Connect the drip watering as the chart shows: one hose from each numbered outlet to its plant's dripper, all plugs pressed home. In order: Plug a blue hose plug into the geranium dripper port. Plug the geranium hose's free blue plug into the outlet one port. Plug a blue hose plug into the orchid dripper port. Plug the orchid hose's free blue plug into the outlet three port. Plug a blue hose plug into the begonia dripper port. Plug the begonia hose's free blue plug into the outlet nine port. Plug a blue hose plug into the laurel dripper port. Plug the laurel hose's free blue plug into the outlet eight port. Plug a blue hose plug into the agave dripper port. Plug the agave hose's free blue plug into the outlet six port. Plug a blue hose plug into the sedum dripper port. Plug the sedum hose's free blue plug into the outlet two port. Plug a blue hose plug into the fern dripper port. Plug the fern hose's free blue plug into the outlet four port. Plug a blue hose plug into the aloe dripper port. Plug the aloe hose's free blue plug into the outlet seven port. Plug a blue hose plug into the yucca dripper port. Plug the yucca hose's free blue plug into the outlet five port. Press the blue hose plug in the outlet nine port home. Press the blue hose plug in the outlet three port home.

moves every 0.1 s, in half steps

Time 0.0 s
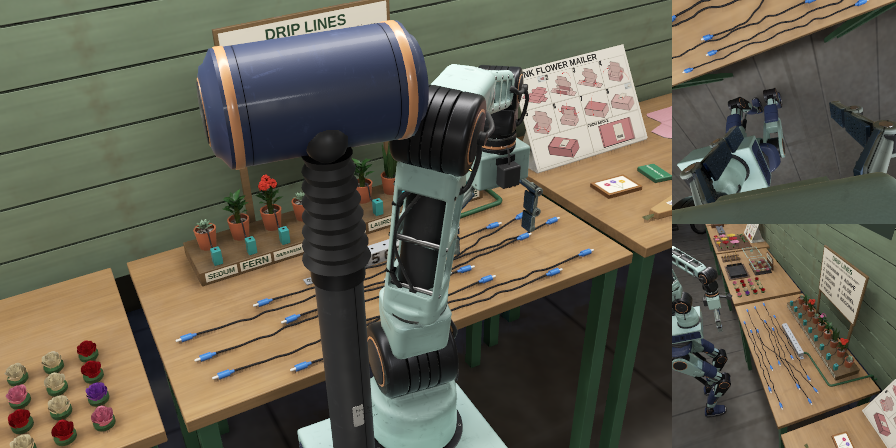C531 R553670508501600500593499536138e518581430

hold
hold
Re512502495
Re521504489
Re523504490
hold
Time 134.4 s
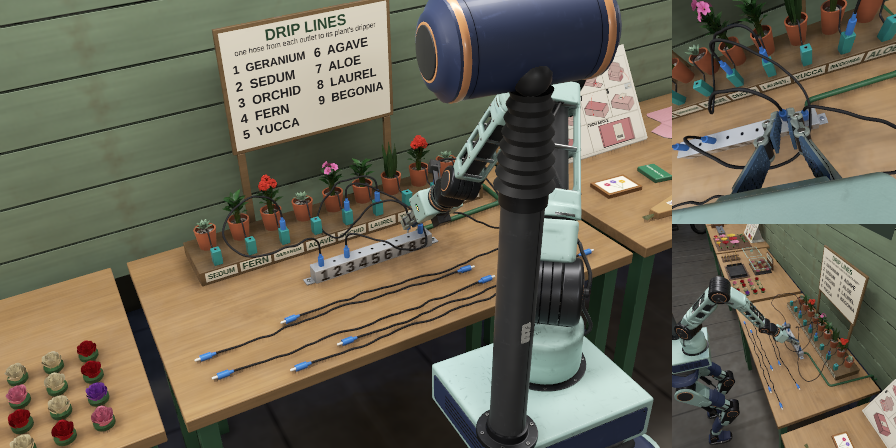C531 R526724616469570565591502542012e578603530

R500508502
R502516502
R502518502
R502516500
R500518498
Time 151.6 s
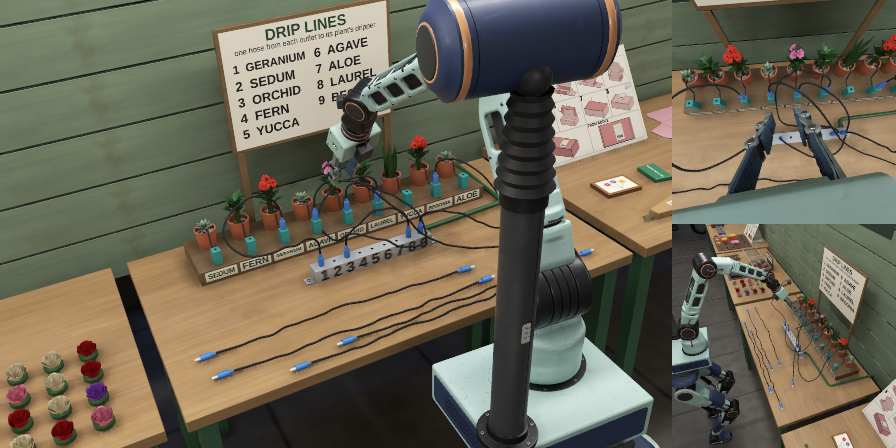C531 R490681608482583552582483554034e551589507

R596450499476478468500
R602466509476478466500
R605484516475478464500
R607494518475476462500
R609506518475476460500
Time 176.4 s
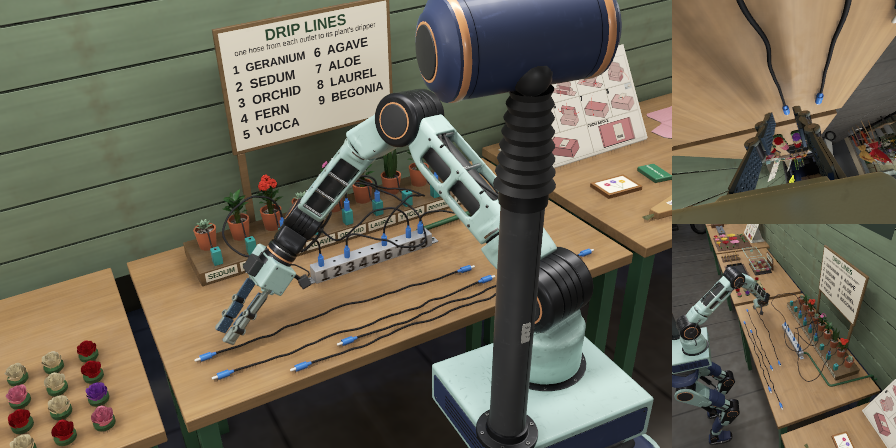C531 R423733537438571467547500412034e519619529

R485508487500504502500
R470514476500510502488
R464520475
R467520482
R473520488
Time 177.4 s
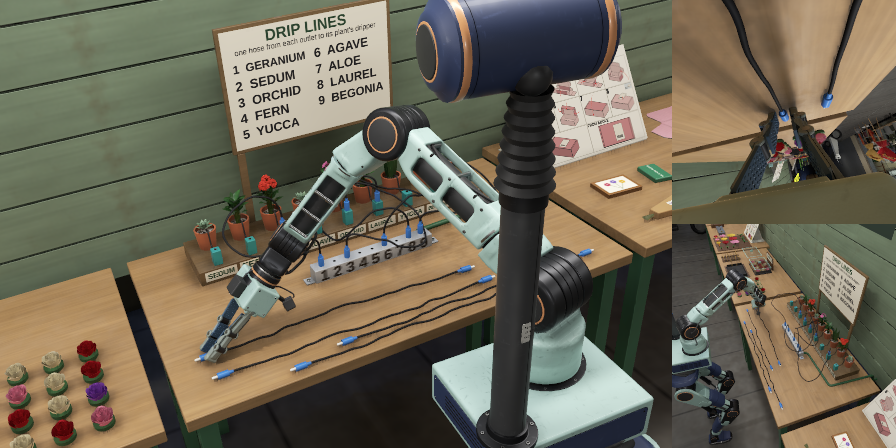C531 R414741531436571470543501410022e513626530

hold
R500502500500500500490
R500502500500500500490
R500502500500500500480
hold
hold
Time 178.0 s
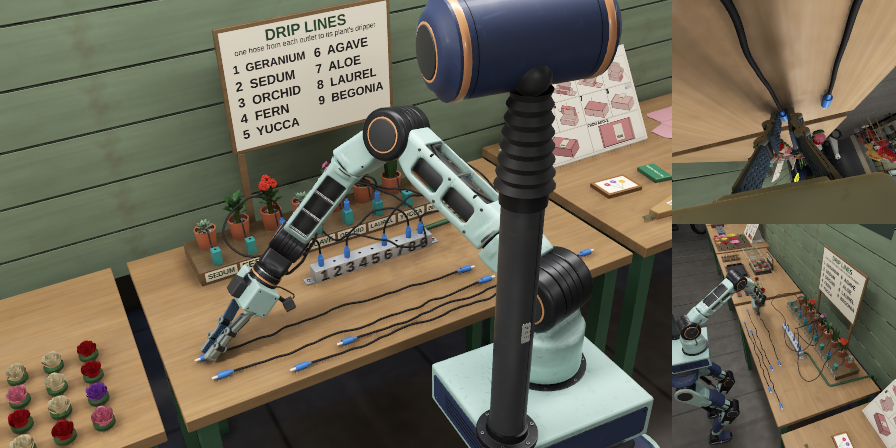C531 R414741531436570470543501410012e513626530

hold
hold
hold
R500474500
R500446500502500498500
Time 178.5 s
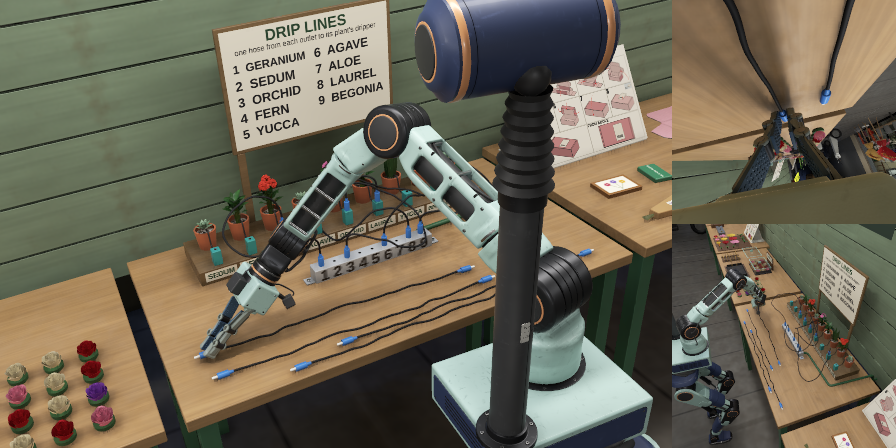C531 R414737531436570470543501410012e514625529

R500422504508496495500
R497412512515488491500
R492404525527480486500
R489406537538474481500
R487412545542472477500
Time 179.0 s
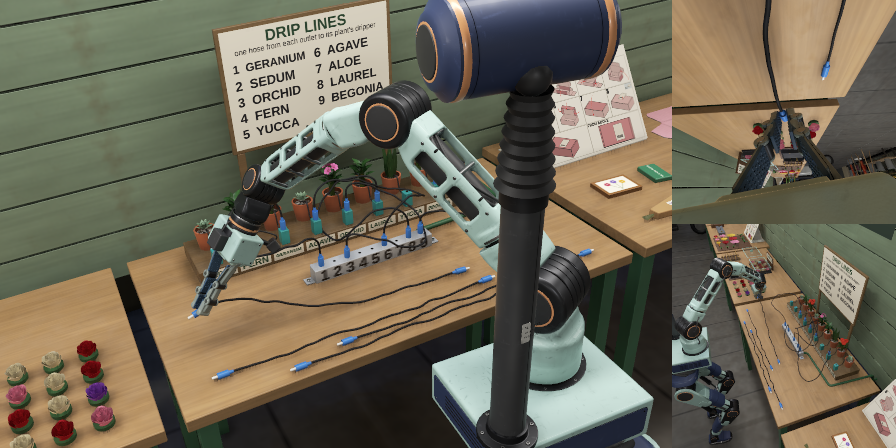C531 R412712537450584479558515420012e512610512

R486422551544470477500
R486434553546470477500
R486442557548470475500
R485452561550468476500
R485460565550468476500
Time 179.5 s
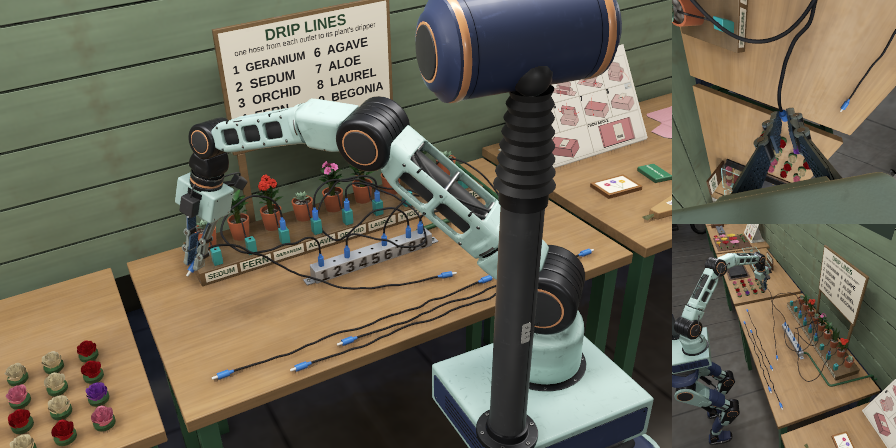C531 R409695553473596508582528450012e502613501

R487470569548468475500
R487478571548468475500
R488488575548468475500
R490494579550468476500
R494506584548468477500
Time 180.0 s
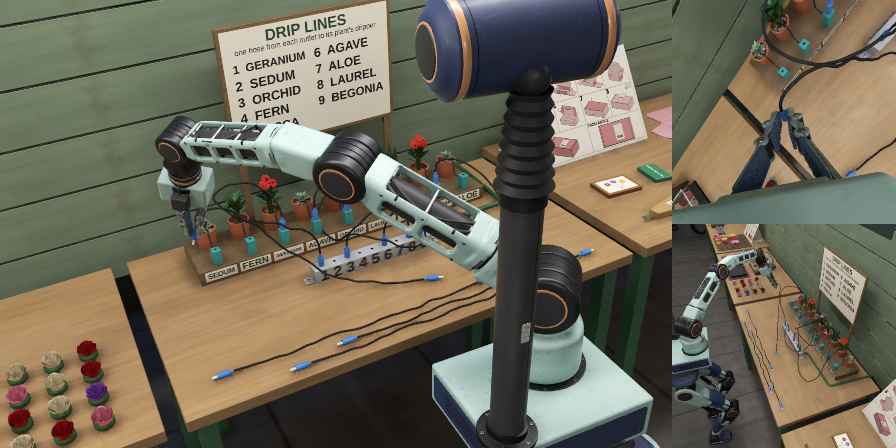C531 R406690574487589545598519489012e492625499

R497518590548468477500
R501534592546470479500
R505550593542474481500
R508564579529482486500
R508574561517490493500
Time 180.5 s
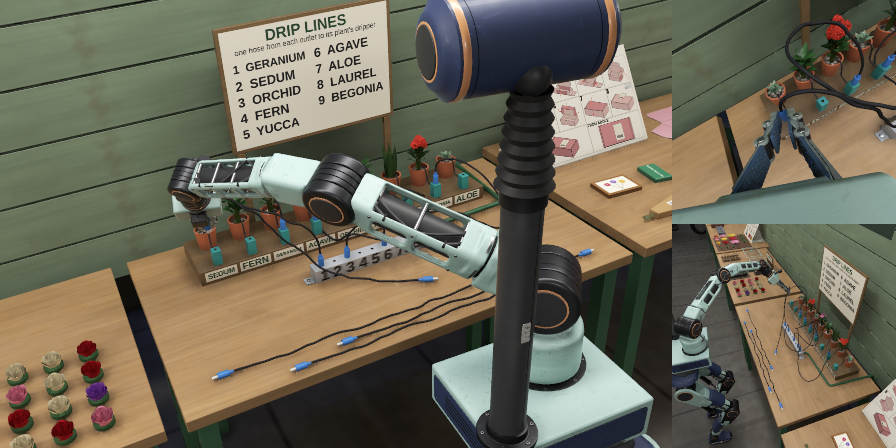C531 R407702597489571569599501515012e487635499

R505568534506496498500
R505558516
R502532506
R500512502
hold
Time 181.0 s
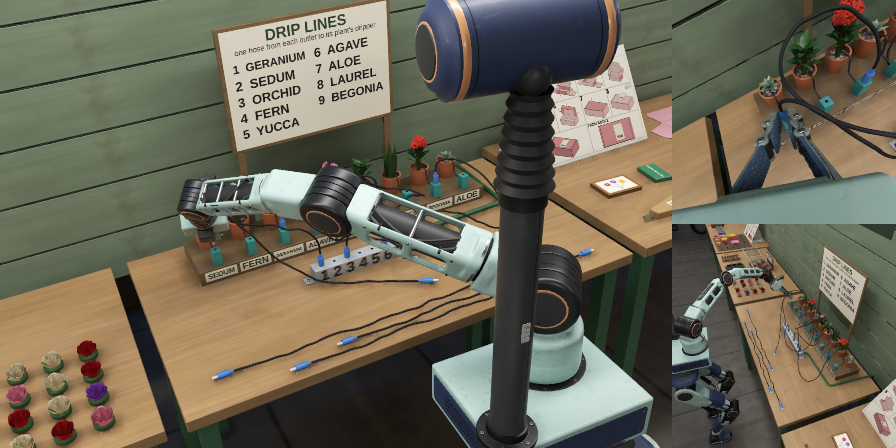C531 R408712600488570570599500516012e485642501

hold
hold
hold
hold
hold
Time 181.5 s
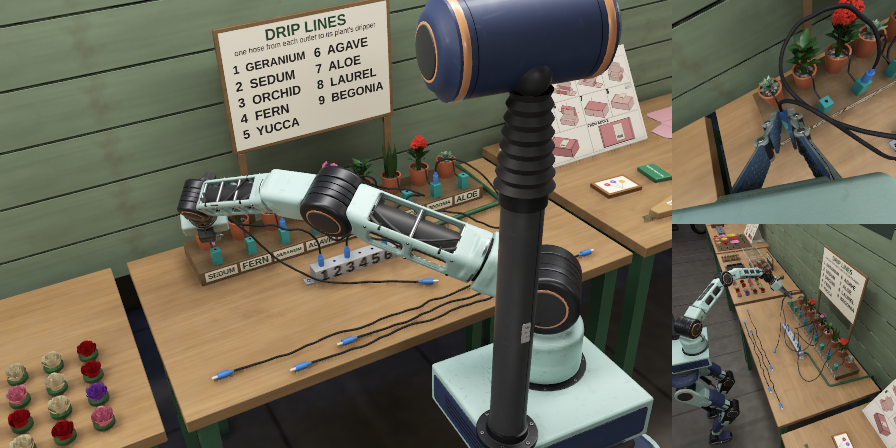C531 R408712600488570570599501516012e485642501

hold
hold
hold
R502506500
R502514500
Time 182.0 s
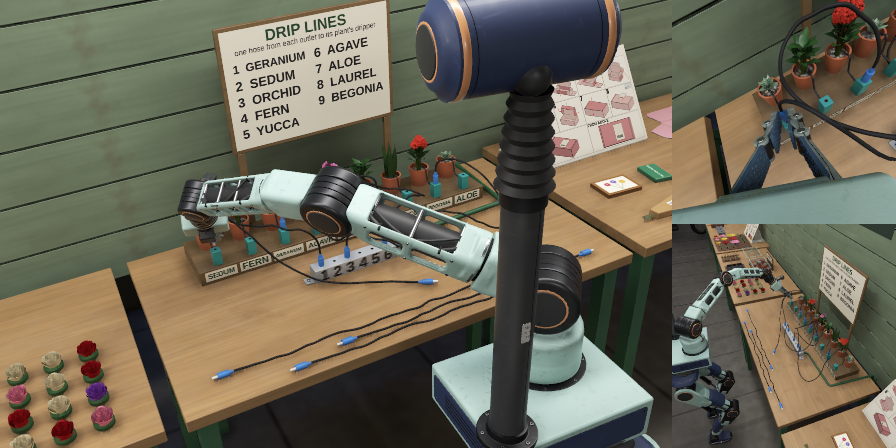C531 R408713600488570570599501516012e485642501

R502518500
R500516500500498498500
R500518500
R500522498498500500500
R502528498496502500500
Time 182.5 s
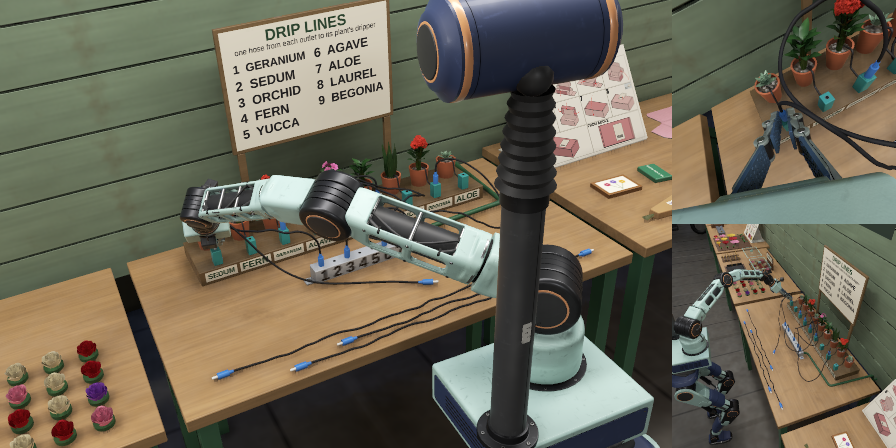C531 R408717600488570570599500516012e484644501

R502534496494500498500
R504536496494500498500
R504540496492500497500
R504538498
R504530498
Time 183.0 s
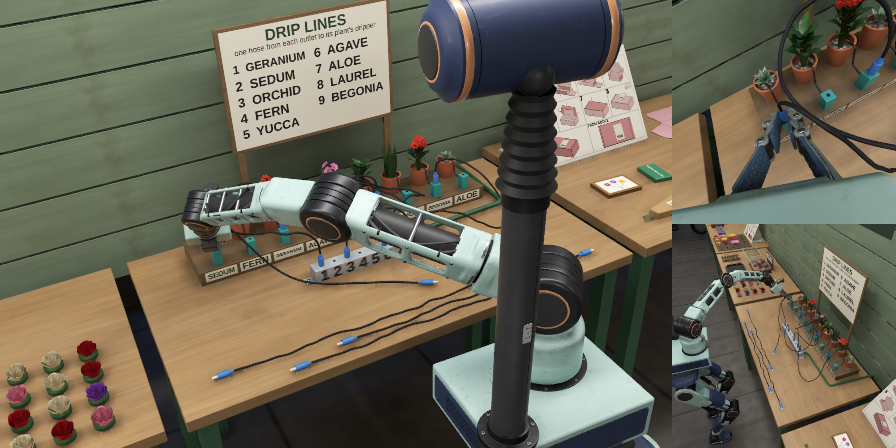C531 R408718600488570570599500517012e484645501

R502516498496502498500
R500504500500502498500
R500500500
R502500500500500500500
hold
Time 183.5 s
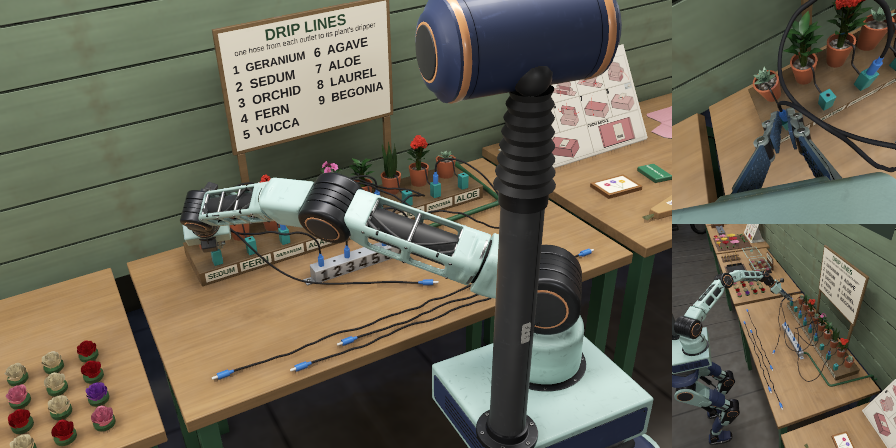C531 R408718600488570570599500517012e484645501

hold
R500500500500500500510
R500500500500500500509
hold
hold
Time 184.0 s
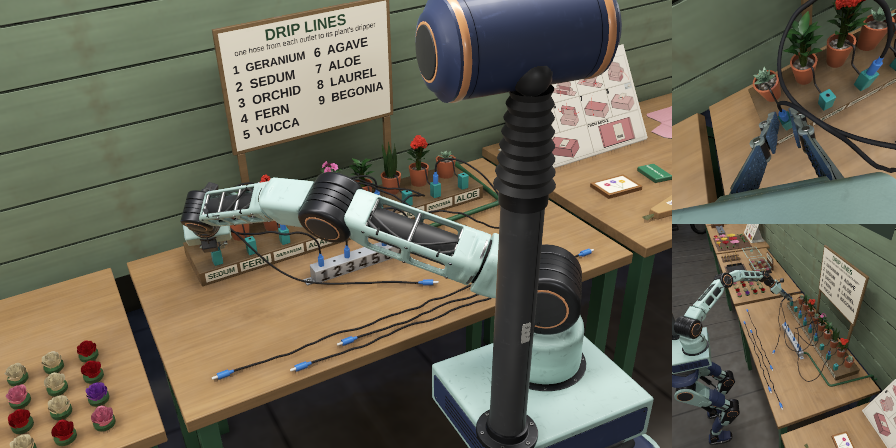C531 R408718600488570570599500517021e484644500

hold
hold
R503480486
R506456468
R509434453
R514426443498500498500
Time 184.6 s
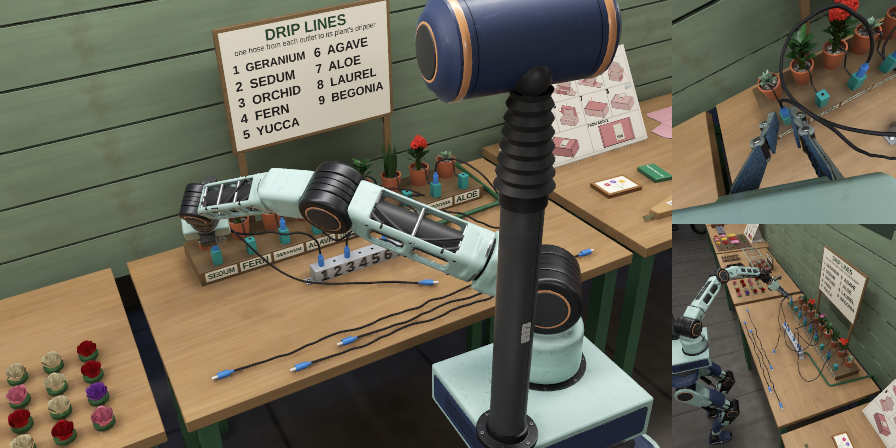C531 R409710594488570570599500517021e485635495

R521416437493496491500
R527404432485490485513
R537400431480484478500
R547406431478482474500
R559416436474480472500
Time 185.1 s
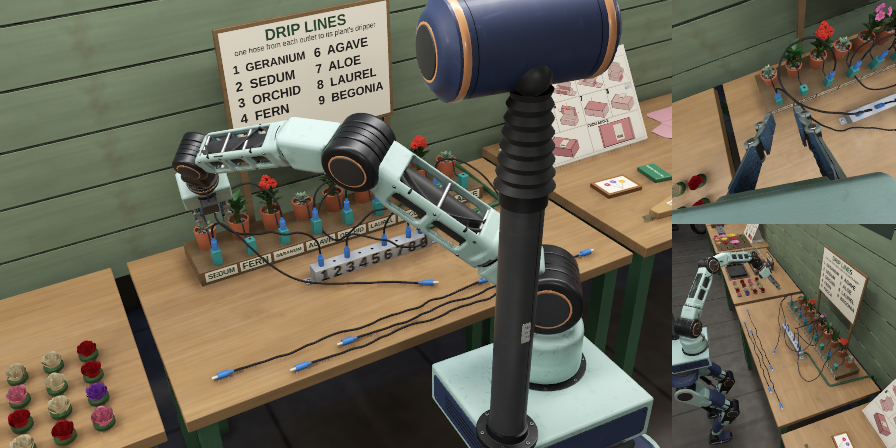C531 R418684576491580559595489528034e498613489

R572428445472478472500
R590446454470476470500
R603464463468476468500
R608488478468476466500
R611506490468474466500
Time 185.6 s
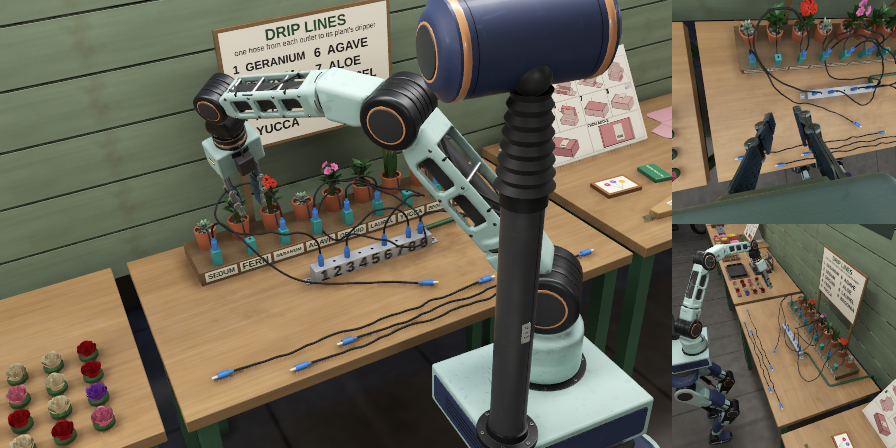C531 R443672564505593535581475553034e513600492

R608524502466474465500
R608536508466474465500
R603548516466474465500
R601552517468474466500
R597560521468474466500
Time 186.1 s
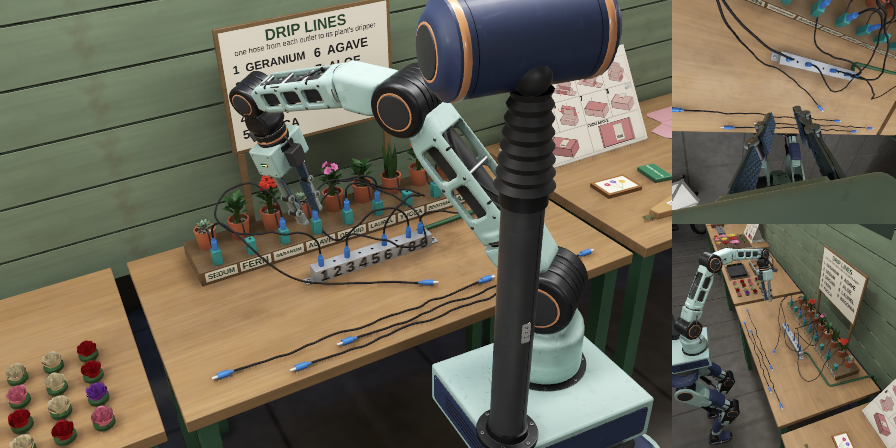C531 R471682567529595511556474578034e517601502

R592566525468476466500
R588570527470476468500
R586576528472476470500
R582578528476478474500e477550542
R580582530476480474500
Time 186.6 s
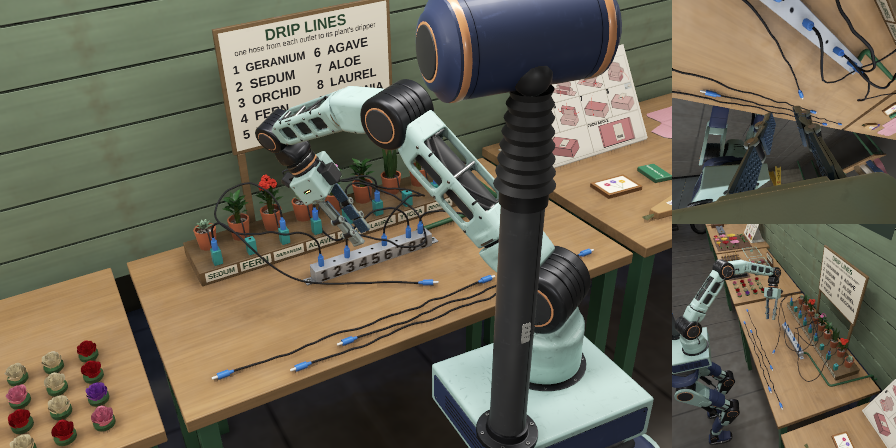C531 R496702574555583495530486594034e512613516

R578588530478482476500
R574592531482482479500
R560586528485486483500
R545576521491490489500
R535564517
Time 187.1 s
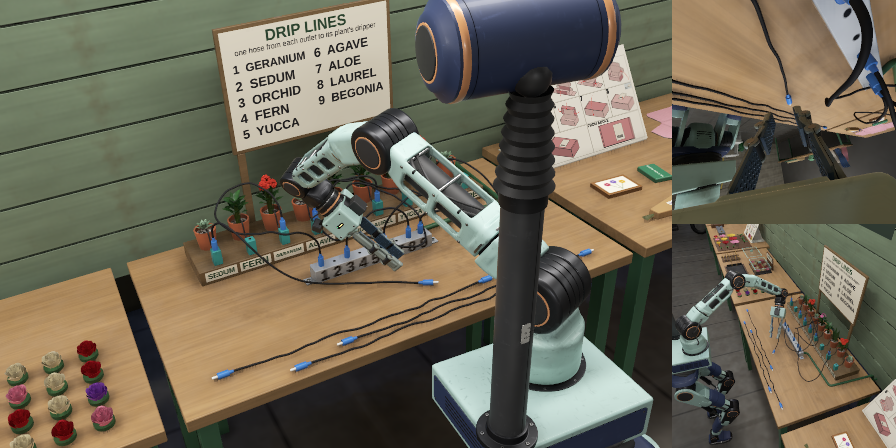C531 R514725581570570490515499599034e508630527

R523548510
R512526505
R502508502500500500500
hold
hold
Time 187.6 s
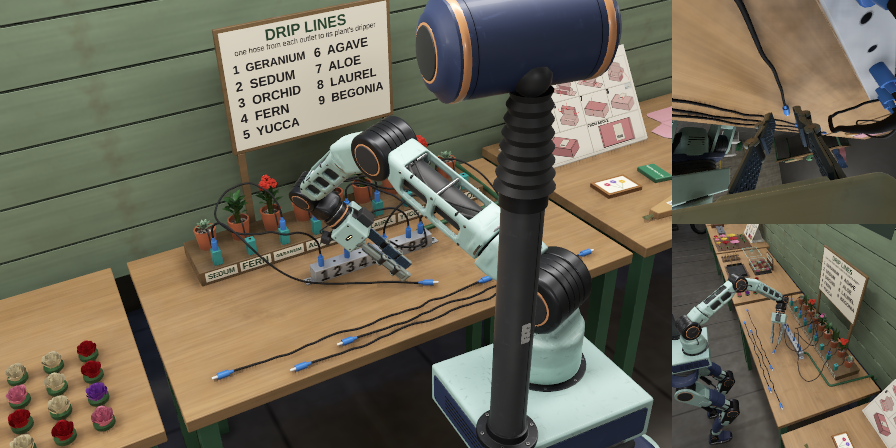C531 R517732583571570490515499599034e508633530

hold
hold
hold
R520506501500504500500
R540514501502508500487
R546518499
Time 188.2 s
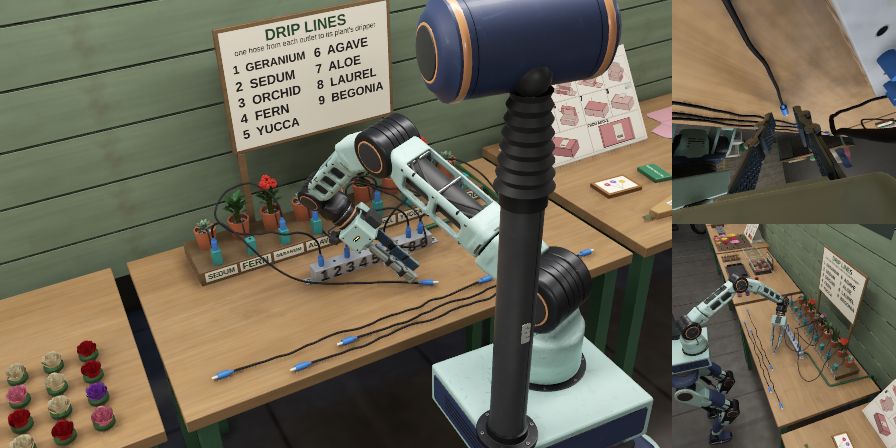C531 R523734583570570489518498598032e509632531

R538518495500502500500
R529518494
R520520497
R510518499
R502514500
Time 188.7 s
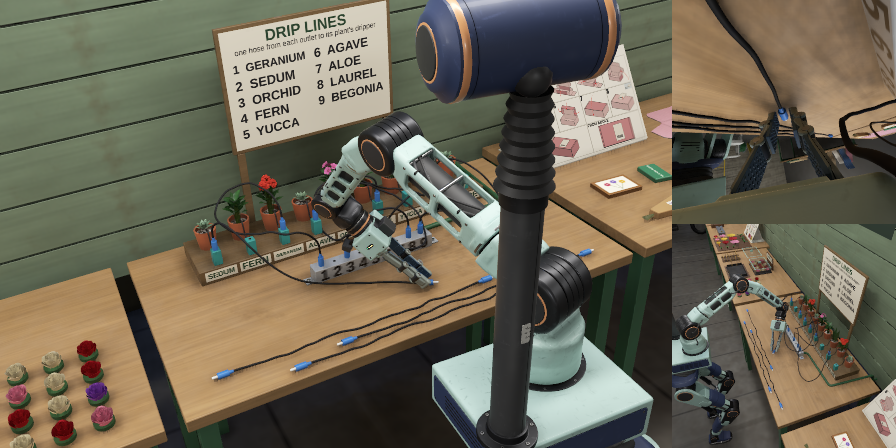C531 R529739582570570488518498598021e511632532

R500508500
hold
R500502500500500500479
hold
hold
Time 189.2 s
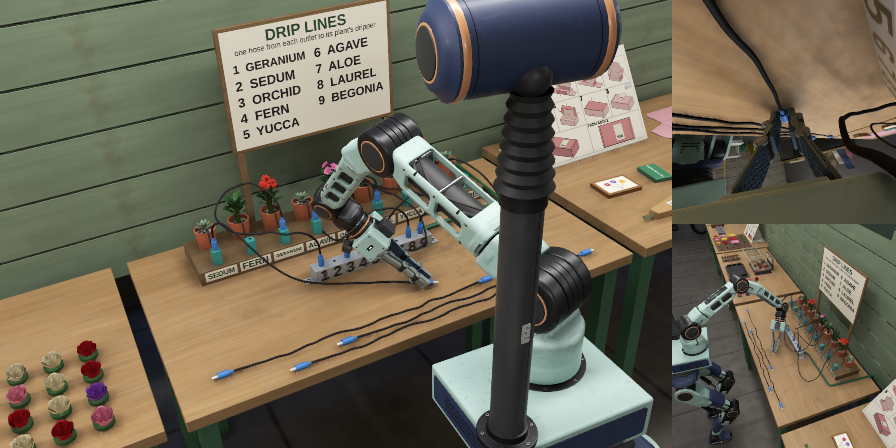C531 R529740582570570488518498598013e511633532

hold
R500500500
hold
hold
hold
R500474498
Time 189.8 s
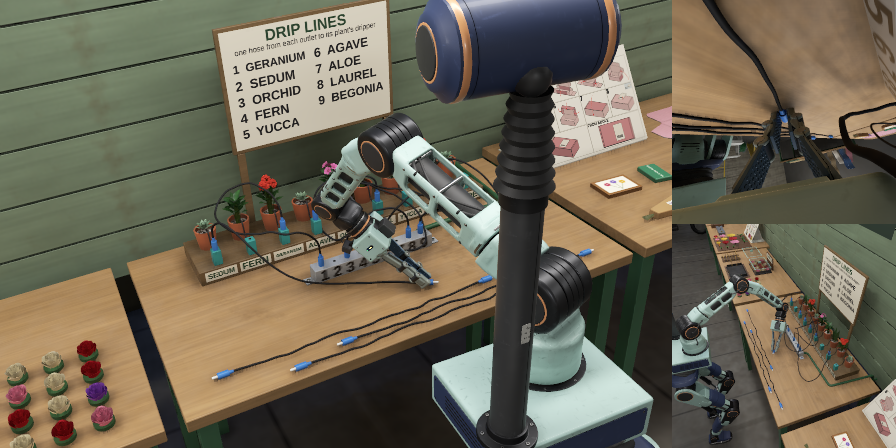C531 R529740582570570488518498598012e511633532

R498446494502502502500
R491424487507506511500
R483416483513510519500
R472416478522516530500
R464426473529522538500
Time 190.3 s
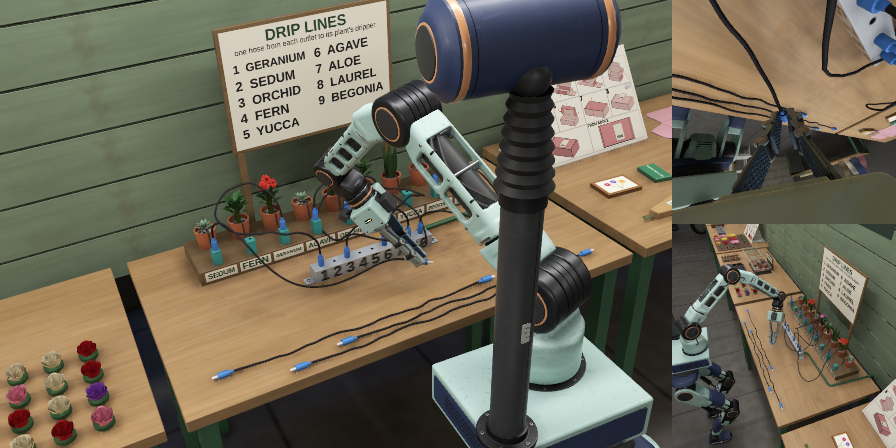C531 R525720578558581492526491596012e519612522

R458436473533524543500
R454446475535524545500
R449458478535524545500
R447468482533524547500
R445482490535524547500
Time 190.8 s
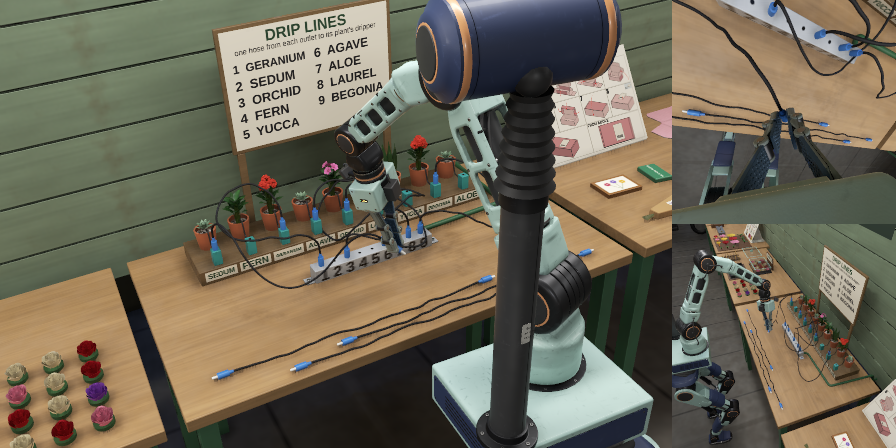C531 R512707572520597514554477581012e537590500

R442494496535526547500
R442506504535524547500
R445514512535522545500
R453518515531520538500
R461520515526516532500
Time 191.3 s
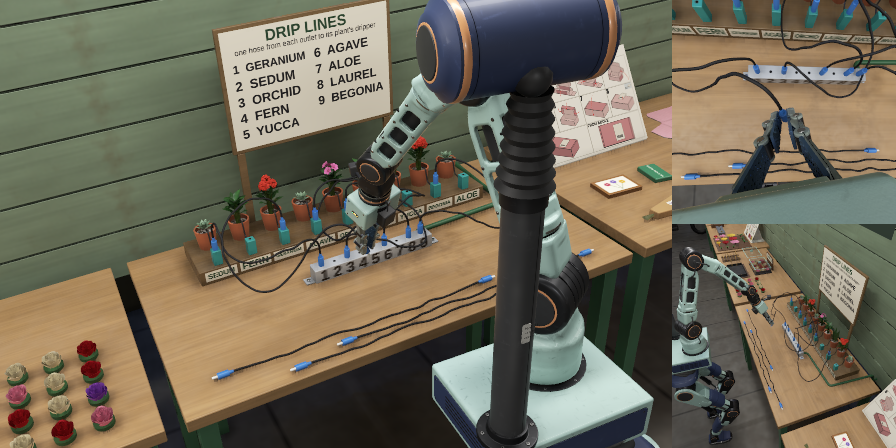C531 R497709573486588545579482559012e541586489

R465524515522514530500
R462534529524516532500
R454544549531520536500e344578472
R457544567530518532500e356592497
R466542576521512520500e396586526
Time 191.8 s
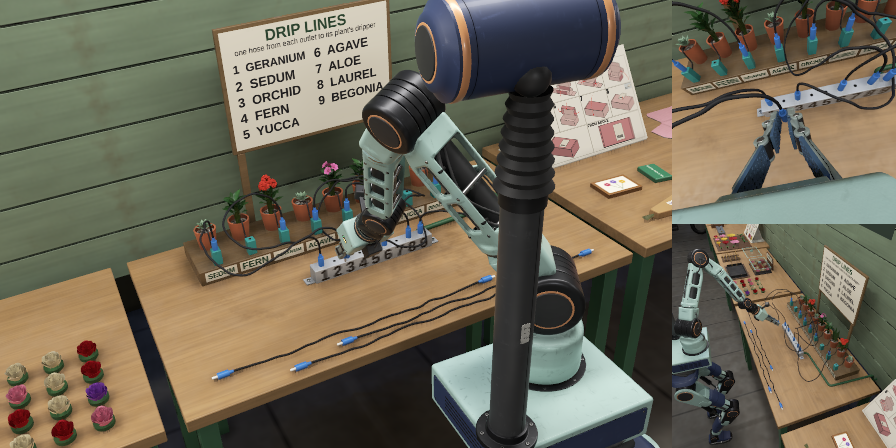C531 R485719583470568567590497543012e510600484

R471536568509504509500e441562542
R474524558e469540540
R483512537
R495506514500500500500
hold
